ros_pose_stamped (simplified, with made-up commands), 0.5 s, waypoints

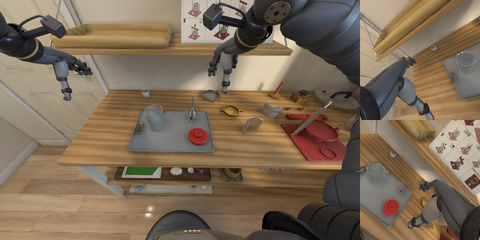R 475 -190 355, 0 0 -100, 100 1 0, 96, tips 15 -9 124, 24 101 125, 6 103 125, -10 40 67, -22 39 59. L 533 263 337, 0 -3 -100, -100 0 0, 96, tips 15 34 109, 21 -126 111, 4 -127 111, -13 -127 109, -30 -121 88. Camera 129 -12 551, 68 -10 -72, -15 -99 0
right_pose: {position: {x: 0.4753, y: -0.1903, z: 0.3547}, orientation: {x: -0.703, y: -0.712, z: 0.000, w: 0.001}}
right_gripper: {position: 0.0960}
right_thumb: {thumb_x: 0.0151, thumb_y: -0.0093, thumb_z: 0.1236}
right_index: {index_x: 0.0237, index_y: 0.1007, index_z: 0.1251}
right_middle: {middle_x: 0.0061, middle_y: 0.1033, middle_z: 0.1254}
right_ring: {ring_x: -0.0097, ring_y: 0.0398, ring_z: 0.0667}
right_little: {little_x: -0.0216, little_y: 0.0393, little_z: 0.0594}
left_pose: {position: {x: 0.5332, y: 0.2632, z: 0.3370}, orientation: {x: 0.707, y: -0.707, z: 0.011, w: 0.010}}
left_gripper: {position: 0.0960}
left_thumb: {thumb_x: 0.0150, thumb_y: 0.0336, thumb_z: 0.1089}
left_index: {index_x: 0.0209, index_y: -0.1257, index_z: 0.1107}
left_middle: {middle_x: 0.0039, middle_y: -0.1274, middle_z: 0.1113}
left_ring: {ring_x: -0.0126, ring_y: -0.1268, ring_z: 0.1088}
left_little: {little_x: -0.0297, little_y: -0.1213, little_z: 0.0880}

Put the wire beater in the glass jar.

right_pose: {position: {x: 0.5487, y: -0.1763, z: 0.2890}, orientation: {x: -0.650, y: -0.760, z: 0.000, w: -0.002}}
right_gripper: {position: 0.0475}
right_thumb: {thumb_x: 0.0151, thumb_y: 0.0171, thumb_z: 0.1245}
right_index: {index_x: 0.0236, index_y: 0.0750, index_z: 0.1253}
right_middle: {middle_x: 0.0061, middle_y: 0.0787, middle_z: 0.1254}
right_ring: {ring_x: -0.0098, ring_y: 0.0398, ring_z: 0.0666}
right_little: {little_x: -0.0215, little_y: 0.0393, little_z: 0.0594}
left_pose: {position: {x: 0.5581, y: 0.2325, z: 0.2729}, orientation: {x: 0.694, y: -0.695, z: 0.133, w: 0.135}}
left_thumb: {thumb_x: 0.0150, thumb_y: 0.0183, thumb_z: 0.1186}
left_index: {index_x: 0.0209, index_y: -0.1080, index_z: 0.1216}
left_middle: {middle_x: 0.0039, middle_y: -0.1151, middle_z: 0.1189}
left_ring: {ring_x: -0.0126, ring_y: -0.1166, ring_z: 0.1154}
left_little: {little_x: -0.0287, little_y: -0.1134, little_z: 0.0958}
